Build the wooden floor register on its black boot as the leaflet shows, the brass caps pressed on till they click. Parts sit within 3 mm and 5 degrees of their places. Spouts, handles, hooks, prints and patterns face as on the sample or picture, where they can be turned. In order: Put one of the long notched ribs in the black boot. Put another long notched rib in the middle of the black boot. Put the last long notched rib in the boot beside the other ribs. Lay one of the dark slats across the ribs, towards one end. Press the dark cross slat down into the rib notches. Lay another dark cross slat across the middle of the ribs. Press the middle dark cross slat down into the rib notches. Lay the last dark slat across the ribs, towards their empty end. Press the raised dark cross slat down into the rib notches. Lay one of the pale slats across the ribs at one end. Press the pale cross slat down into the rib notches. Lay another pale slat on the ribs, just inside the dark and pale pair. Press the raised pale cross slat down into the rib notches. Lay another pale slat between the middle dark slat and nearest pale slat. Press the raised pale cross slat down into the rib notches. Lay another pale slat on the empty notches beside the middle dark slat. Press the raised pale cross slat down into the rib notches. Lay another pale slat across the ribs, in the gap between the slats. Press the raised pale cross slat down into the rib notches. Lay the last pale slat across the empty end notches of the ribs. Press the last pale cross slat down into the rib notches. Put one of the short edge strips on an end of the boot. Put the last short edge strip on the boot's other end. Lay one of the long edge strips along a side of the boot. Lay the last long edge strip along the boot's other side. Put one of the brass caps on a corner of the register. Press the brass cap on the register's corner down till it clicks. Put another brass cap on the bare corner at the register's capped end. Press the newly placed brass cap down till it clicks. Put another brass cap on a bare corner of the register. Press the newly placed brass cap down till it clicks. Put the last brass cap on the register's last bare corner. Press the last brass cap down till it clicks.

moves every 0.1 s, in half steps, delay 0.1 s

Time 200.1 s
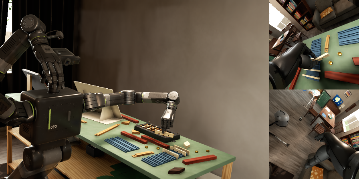C511 R429555520500600500573500432096t515488623i521606624m504606625r487607622l472604602e362567526 L556650696497600493529508595000t515463624i516445626m507456571r490460563l479461557e493614741

L489498583500464500500
L491498583502462500500
L491498583502462500500
L489498583502462500500
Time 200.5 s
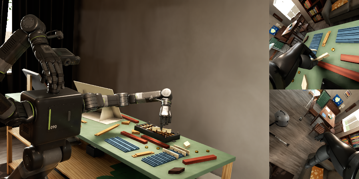C511 R429555520500600500573500432096t515488623i521606624m504606625r487607622l472604602e363567526 L554650713499600492503508600000t515463624i516445626m507456571r490460563l479461557e484620747

L489498583500464500500
L491498581500464500500e464522514
L491498583502464500500
L491496581502464500500
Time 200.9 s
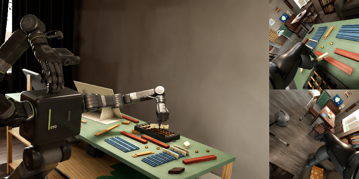C511 R429555520500600500573500432096t515488623i521606624m504606625r487607622l472604602e363567526 L552650731501600492477508597000t515463624i516445626m507457571r490460563l479461557e476624750

L491498581502464500500
L491498583500462500500
L491498581500464498500
L489498581502462500500
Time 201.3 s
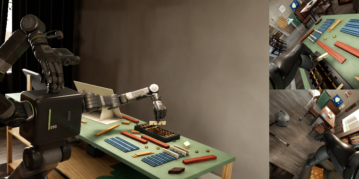C511 R429555520500600500573500432096t515488623i521606624m504606625r487607622l472604602e363567526 L550650748503600493453508588000t515463624i516445626m507457571r490460563l479461557e470625753

L491506578502464500500
L492518574502466500500
L494536554502476500500
L497552530502486500500t501496499r500499499l500500499
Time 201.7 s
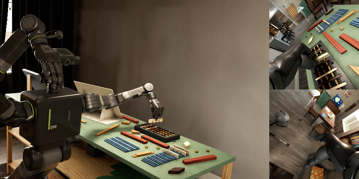C511 R429554520500600500573500432096t515488623i521606624m504606625r487607622l472604602e363567526 L548652765505600494433507573000t515463624i516445626m507457571r490460563l479461557e466625754

L499552510
L500536500
L500518496
L500508496
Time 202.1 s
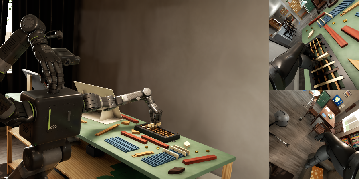C511 R429555520500600500573500432096t515488623i521606624m504606625r487607622l472604602e363567526 L548662767505600495430507571000t515463624i516445626m507457571r490459562l479461556e465628754

L500502496
hold
hold
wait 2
L500498496
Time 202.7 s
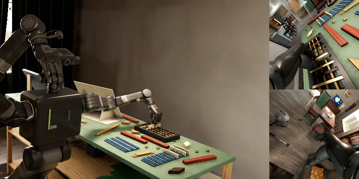C511 R429555520500600500573500432096t515488623i521606624m504606625r487607622l472604602e363567526 L548663767505600495430507571000t515463624i516445626m507457571r490459562l479461556e465629754

L501498494
hold
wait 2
L500498498500498498500
hold
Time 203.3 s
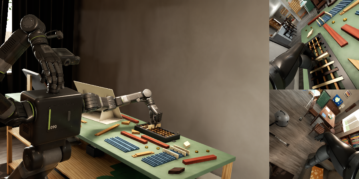C511 R429555520500600500573500432096t515488623i521606624m504606625r487607622l472604602e363567526 L548663767505600495430507571000t515463624i516445626m507457571r490459562l479461556e465629754

L498498496502500496500
L498498496504500496500
hold
L498498498502498498500
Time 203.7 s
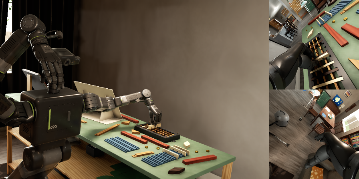C511 R429555520500600500573500432096t515488623i521606624m504606625r487607622l472604602e363567526 L548663767507600497430507571000t515463624i516445626m507457571r490459562l479461556e463630754

L498498496502498496500
L498500496
L500502496502500498500
L500504498
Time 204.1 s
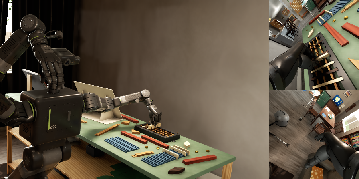C511 R429555520500600500573500432096t515488623i521606624m504606625r487607622l472604602e363567526 L548663767509600498429508570000t515463624i516445626m507457571r490459562l479461556e461631754

L500506498
L498504498
L498502496
L498500496498500502500
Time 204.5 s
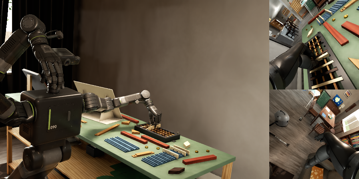C511 R429555520500600500573500432096t515488623i521606624m504606625r487607622l472604602e363567526 L548665767509600498429508570000t515463624i516445626m507457571r490459562l479461556e461631754

L500502496495500506500
L502502498493500507500
L502502498
L502502498
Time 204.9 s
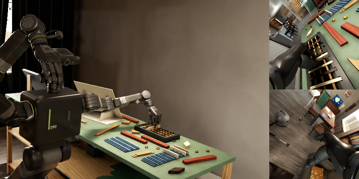C511 R429555520500600500573500432096t515488623i521606624m504606625r487607622l472604602e363567526 L548666767505600495429508570000t515463624i516445626m507457571r490459562l479461556e463631754

L500502498
L500504498
hold
hold
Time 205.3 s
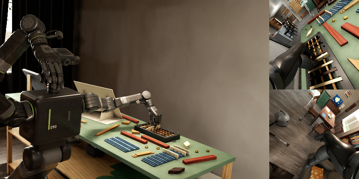C511 R429555520500600500573500432096t515488623i521606624m504606625r487607622l472604602e363567526 L548666767506600495429508570000t515463624i516445626m507457571r490459562l479461556e464631753

hold
Lt501497499i500502499
Lt500499500i500501500
Lt500501500i500499500
Lt500501500i500499500
Lt500502500i500498500
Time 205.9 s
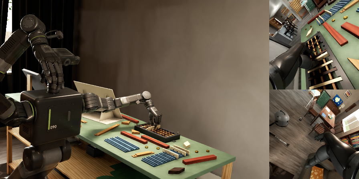C511 R429555520500600500573500432096t515488623i521606624m504606625r487607622l472604602e363567526 L548667767505600495429508570000t515465625i516444626m507457571r490459562l479461556e464631753

Lt500503500i500497500
Lt500506500i499493500m500500501r500500501l500500501
Lt500504500m500500502r500500502l500500502
hold
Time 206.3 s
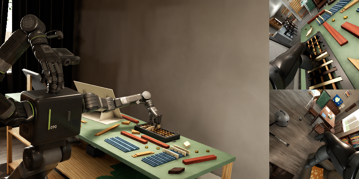C511 R429554520500600500573500432096t515488623i521606624m504606625r487607622l472604602e363567526 L548667767505600495429508570006t515469625i516439626m507457571r490459563l479461557e463631753

Lm500500502r500500502l500500502
hold
Lr500501501
Lr500501501
Lm499500501
L500494498
L500482498
L500468496
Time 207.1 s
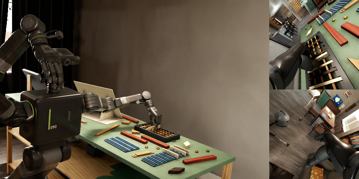C511 R429555520500600500573500432096t515488623i521606624m504606625r487607622l472604602e363567526 L548666767505600495429508570008t515470625i515437626m506457574r491460566l478461559e464630754

L505470493498500498500
L509480489494500495500
L514492487493500493500
L513502489493500491500
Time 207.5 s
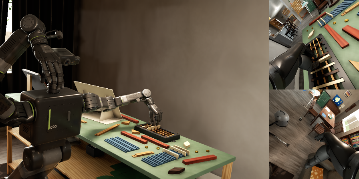C511 R429555520500600500573500432096t515488623i521606624m504606625r487607622l472604602e363567526 L549662766508599492429511570008t515470625i515437626m506456574r491460566l478461559e465630753

L509512491495500493500
L503520494
L498522498
L498524498
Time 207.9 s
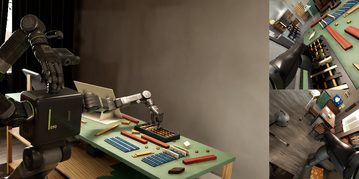C511 R429554520500600500573500432096t515488623i521606624m504606625r487607622l472604602e363567526 L551665764511599489430516569009t515470625i515437626m506456574r491460566l478461559e464632753

L500526498
L500526496
Li500500499
L500512498t501498499
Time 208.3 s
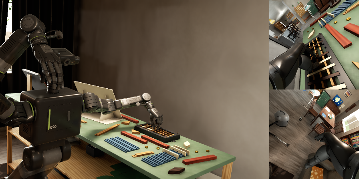C511 R429555520500600500573500432096t515488623i521606624m504606625r487607622l472604602e363567526 L550668764511599489429516569009t514471624i515437626m506456574r491460566l478461559e464633752

hold
hold
Lt501498500
Lt501498501
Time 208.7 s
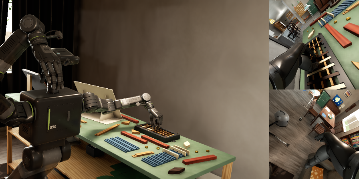C511 R428555520500600500573500432096t515488623i521606624m504606625r487607622l472604602e363567526 L550668765511599490429515569009t514470624i516437625m506456575r491460566l478461559e464633752

hold
hold
Lt502498500
Lt502498500
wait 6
Lt503497500
hold
hold
L502496496
L502478496
L502448496
L501426492500498500500t500499499
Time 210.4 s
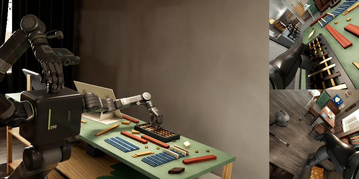C511 R429555520500600500573500432096t515488623i521606624m504606625r487607622l472604602e363567526 L551664764511599489430515569006t517468625i516437625m506456575r491460566l478461559e465632753

L501428470500488502500t498501500e485490504
L506444444500476502500t498502500e471508505
L511468425500466502500e461522504
L513490417500462502500e461520504
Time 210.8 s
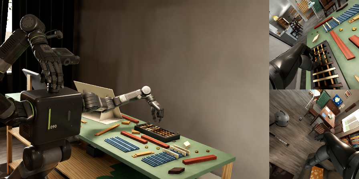C511 R429555520500600500573500432096t515488623i521606624m504606625r487607622l472604602e362567526 L552653756511599491420514558007t515469624i516437625m506456575r491460566l478461559e460632754

L514498413500462502500
L514498413500462502500
L514498411498462502500
L514498411498460502500
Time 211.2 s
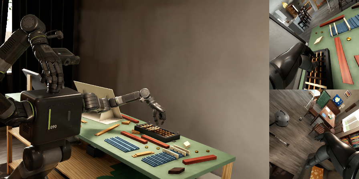C511 R429554520500600500573500432096t515488623i521606624m504606625r487607622l472604602e363566526 L554653741512599494408513538008t515469624i516437625m506456575r491460566l478461559e455633755

L512498413500460502500e510490501
L514496413500462502500
L514496413500462502500
L514498415500460502500
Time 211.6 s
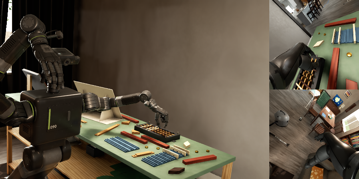C511 R429554520500600500573500432096t515488623i521606624m504606625r487607622l472604602e363566526 L557653722511599498401511509008t515469624i516437625m506456575r491460566l478461559e459629755

L514498415500460502500e564478487
L514498413500460502500e575480480
L514498413500462502500
L514498413500460502500
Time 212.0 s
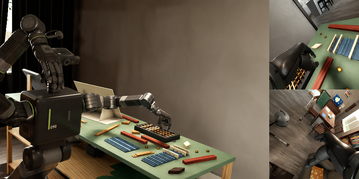C511 R429554520500600500573500432096t515488623i521606624m504606625r487607622l472604602e362566526 L560652705510599501402510481008t515469624i516437625m506456575r491460566l478461559e473624751

L514500415500460502500
L514498415500462502500
L514496415500462502500
L514498415500462502500
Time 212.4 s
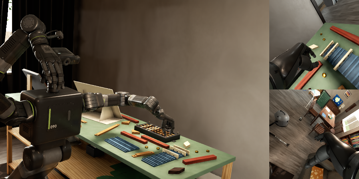C511 R429555520500600500573500432096t515488623i521606624m504606625r487607622l472604602e362566526 L563653688508600503411509456008t515469624i516437625m506456575r491460566l478461559e493614741

L514498415500462502500
L511504419500462502500
L509522435498470502500
L505542454498480502500
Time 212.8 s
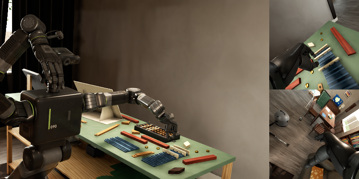C511 R429555519500600500573500432096t515488623i521606624m504606625r487607622l472604602e362566526 L566655672506600505425508435008t515469624i516437625m506456575r491460566l478461559e509605724

L502542478500490502500
L499528492500496500500
L498516500
L498508500
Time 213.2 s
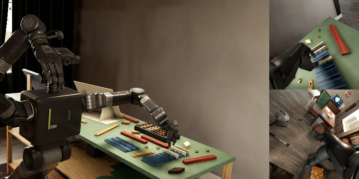C511 R429555520500600500573500432096t515488623i521606624m504606625r487607622l472604602e362566526 L566661669505600505428507431008t515469624i516437625m506456575r491460566l478461559e511605720

L498502500
hold
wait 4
L498498502
hold
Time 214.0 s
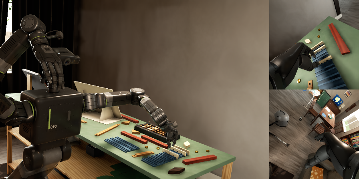C511 R429555520500600500573500432096t515488623i521606624m504606625r487607622l472604602e362566526 L566662669505600505428507431008t515469624i516437625m506456575r491460566l478461559e511605720

L498498502
hold
hold
L496510498500498500500
L496522498500496500500
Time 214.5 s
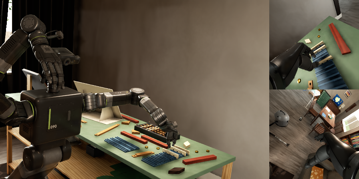C511 R429555520500600500573500432096t515488623i521606624m504606625r487607622l472604602e362566526 L566663669505600505428507431008t515469624i516437625m506456575r491460566l478461559e511605720

L496530498
L496532500500498498500
L496528500
L498522500
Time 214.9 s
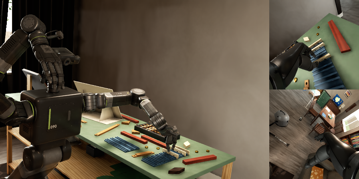C511 R429555520500600500573500432096t515488623i521606624m504606625r487607622l472604602e362566526 L565670669506600505429508430008t515469624i516437625m506456575r491460566l478461559e512606719

L498512500
hold
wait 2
Lt500495500i500503501
hold
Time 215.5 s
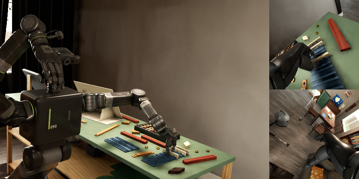C511 R429555520500600500573500432096t515488623i521606624m504606625r487607622l472604602e362566526 L565672669506600505429508430008t515469624i516437625m506456575r491460566l478461559e512607718

Lt499495500i500504500
Lt500495500i501507500
Lt500495500i501506500
Lt500495500i501506500
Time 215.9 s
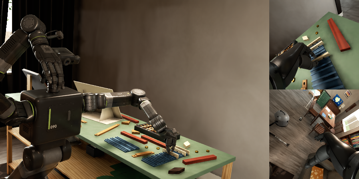C511 R429555520500600500573500432096t515488623i521606624m504606625r487607622l472604602e362566526 L565672669506600505429508430000t515463625i516442626m506456575r491460566l478461559e512607718

Lt500498499i500504499
Lt500497498i500504498m500500498r500500499l501500499
Lm500500497r499500498l501500498
hold
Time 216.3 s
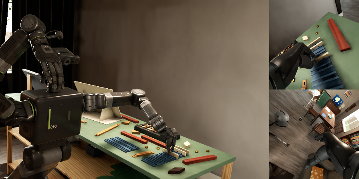C511 R429555520500600500573500432096t515488623i521606624m504606625r487607622l472604602e362566526 L565672669506600505429508430000t515463624i516444626m506456574r491460565l479461559e512607719

Lm500500498r500499498
hold
hold
L498484500
L498472500
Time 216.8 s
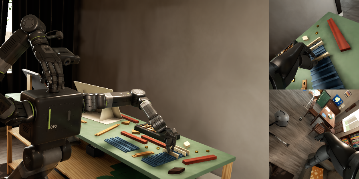C511 R429555520500600500573500432096t515488623i521606624m504606625r487607622l472604602e362566526 L565671669506600505429508430000t515463624i516444626m506456571r490459563l479461557e512607719

L498462500
L498456500
L498438500
L497426506502502500500
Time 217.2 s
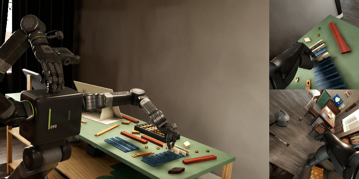C511 R429555520500600500573500432096t515488623i521606624m504606625r487607622l472604602e362566526 L565662669506600505429508430000t515463624i516444626m506456571r490459563l479461557e511605720

L495426524502512500500
L495440546500522500500
L493464564500530500500
L492484572500536500500
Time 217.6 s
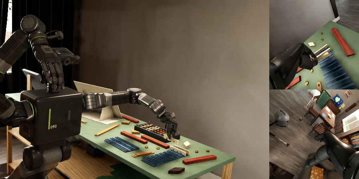C511 R429555519500600500573500432096t515488623i521606624m504606625r487607622l472604602e362566526 L565650677506600504420508440000t515463624i516444626m506456571r490459563l479461557e505607730

L490496573500538500500e423546576
L490498573500538500500e420554567
L492498574500538500500
L492496570500538500500
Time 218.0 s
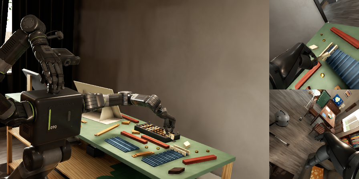C511 R429554520500600500573500432096t515488623i521606624m504606625r487607622l472604602e363566526 L563649692507600502407508463000t515463624i516444626m506456571r490459563l479461557e489617744

L490500571500536500500
L490498571500536500500
L492498572500538500500e431540526
L494498572502538498500e439534519
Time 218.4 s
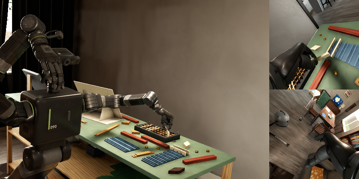C511 R429555520500600500573500432096t515488623i521606624m504606625r487607622l472604602e363566526 L561650707507600500401507488000t515463624i516444626m506456571r490459563l479461557e474625751

L494498572500538498500e446530514
L492498572500538500500e454522511
L492498570500538500500e465518506
L492498570502538500500e477512503
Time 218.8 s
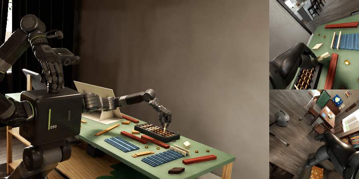C511 R429554520500600500573500432096t515488623i521606624m504606625r487607622l472604602e363566526 L560650722507600498401508515000t515463624i516444626m506456571r490459563l479461557e464630753

L492498570502538500500e486506502
L492498570502538500500e496506500
L492498572502538500500
L494498572500538500500
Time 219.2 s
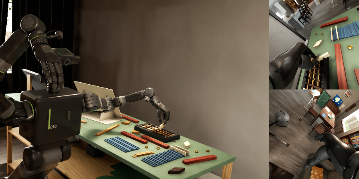C511 R429554520500600500573500432096t515488623i521606624m504606625r487607622l472604602e362566526 L558650737507600496409507540000t515463624i516444626m506456571r490459563l479461557e463631753

L494498570500538500500
L494498570502538500500
L492508568502536500500
L493522560502532500500
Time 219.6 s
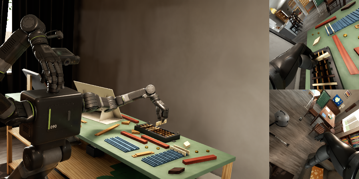C511 R429554520500600500573500432096t515488623i521606624m504606625r487607622l472604602e362566526 L557650752505600495422507562000t515463624i516444626m506456571r490459563l479461557e468628753

L495542540502522500500
L498554520502512500500
L499548506t501497499m500500499l500500499
L500532500
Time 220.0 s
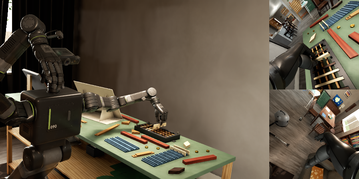C511 R429555520500600500573500432096t515488623i521606624m504606625r487607622l472604602e362566526 L556660758505600494430507571000t515463624i516444626m506456571r490459563l479461557e470629752

L500516496
L500506496
hold
L500500498
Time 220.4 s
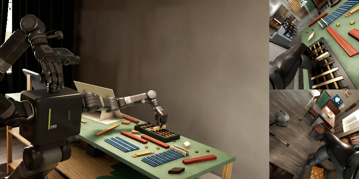C511 R429555520500600500573500432096t515488623i521606624m504606625r487607622l472604602e362566526 L557663757505600495429507571000t515463624i516444626m506456570r490459563l479461556e470630752

hold
hold
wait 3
L501498494
hold
